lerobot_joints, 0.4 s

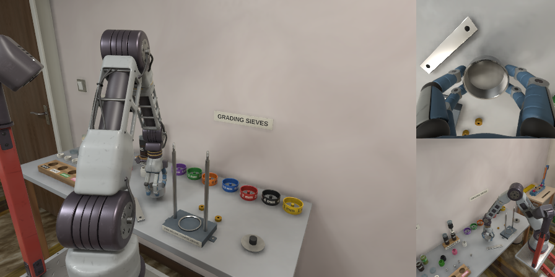R joints -27 29 119 0 32 7, 691 216 60, 0 0 -100, 94 35 0, 66, tips 19 -41 146, 18 41 146, -18 40 146, -18 -39 146. Torso joints 430. Base. Camera 6 -414 599, 83 46 -32, 49 -87 3
{"j1.pos": -27.3, "j2.pos": 29.0, "j3.pos": 119.5, "j4.pos": 0.3, "j5.pos": 31.7, "j6.pos": 6.7, "grip.pos": 52, "thumb_x.pos": 19.2, "thumb_y.pos": -40.7, "thumb_z.pos": 146.4, "index_x.pos": 18.4, "index_y.pos": 41.4, "index_z.pos": 146.5, "middle_x.pos": -18.4, "middle_y.pos": 39.6, "middle_z.pos": 146.3, "ring_x.pos": -18.4, "ring_y.pos": -38.8, "ring_z.pos": 146.4, "t1.pos": 429.7, "forward.pos": 0.0, "left.pos": 0.0, "turn_left.pos": 0.0}

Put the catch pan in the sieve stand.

{"j1.pos": -19.7, "j2.pos": 25.1, "j3.pos": 121.6, "j4.pos": 0.4, "j5.pos": 33.4, "j6.pos": 8.1, "grip.pos": 42, "thumb_x.pos": 18.2, "thumb_y.pos": -33.6, "thumb_z.pos": 145.5, "index_x.pos": 18.4, "index_y.pos": 29.7, "index_z.pos": 145.1, "middle_x.pos": -18.4, "middle_y.pos": 28.9, "middle_z.pos": 144.9, "ring_x.pos": -18.4, "ring_y.pos": -28.1, "ring_z.pos": 145.0, "t1.pos": 429.7, "forward.pos": 0.0, "left.pos": 0.2, "turn_left.pos": 0.0}
